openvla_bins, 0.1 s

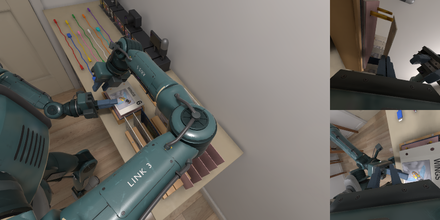R -237 -82 603, -65 42 64, 65 -13 75, 26. L -200 -29 656, 96 -16 23, 11 -55 -83, 1. Base. Camera 665, 14 -51 -85

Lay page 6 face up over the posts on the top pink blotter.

138 137 124 130 121 130 60 126 126 129 128 128 128 0 128 128 128
